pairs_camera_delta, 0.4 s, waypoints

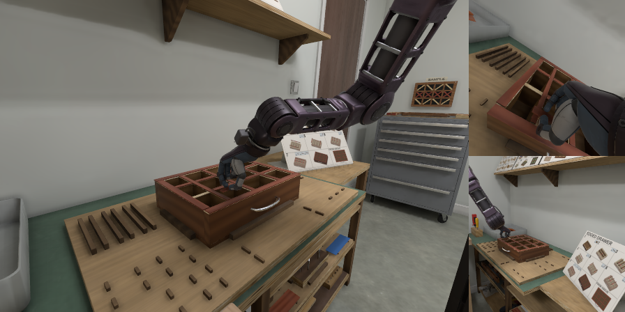R -15 79 506, -15 98 12, -64 -19 75, 4, tips 15 26 91, 16 46 92, 5 38 53, -9 35 47, -18 35 43. Base. Camera 322, 0 -97 -25

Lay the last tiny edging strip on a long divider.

position x=-70 y=+8 z=+16 rotation rx=-0.6 ry=-1.7 rz=+0.2 grip=-4 thumb thumb_x=+0 thumb_y=+4 thumb_z=-2 index index_x=+1 index_y=-4 index_z=-2 middle middle_x=+0 middle_y=+0 middle_z=+0 ring ring_x=+0 ring_y=+0 ring_z=+0 little little_x=+0 little_y=+0 little_z=+0 | base forward=+0 left=+0 turn_left=+0.0
